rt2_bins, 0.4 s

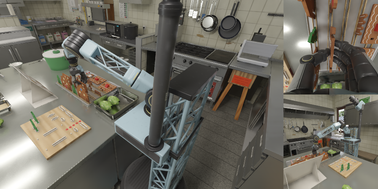R 892 18 114, 1 -10 -99, 2 -99 10, 3, tips 0 -11 175, 30 15 179, 0 15 179, -30 15 179. Base. Camera -263 559 794, 51 -64 -57, -77 -64 3

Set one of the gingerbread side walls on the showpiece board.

0 128 128 141 128 128 128 255 128 128 128 128 128 128 128 128 128 128 128 128 128 128 128
